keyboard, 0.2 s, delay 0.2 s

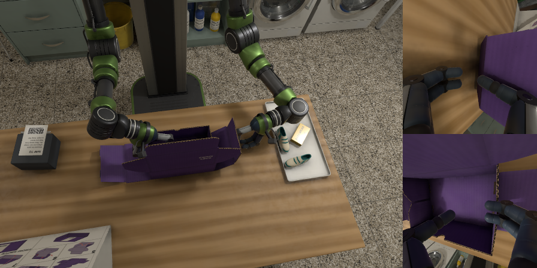R -95 930 358, 37 92 -14, -91 34 -22, 47, tips 0 -33 129, 12 32 131, -12 32 130. L 189 962 407, -65 66 -38, -69 -72 -9, 24, tips 0 21 129, 12 -20 131, -12 -20 131. Base. Camera 1010, 5 91 42, 100 -6 0

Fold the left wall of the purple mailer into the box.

R> z6 middle 0 1 1 L> a23 r12 s4 x1 thumb 0 0 1
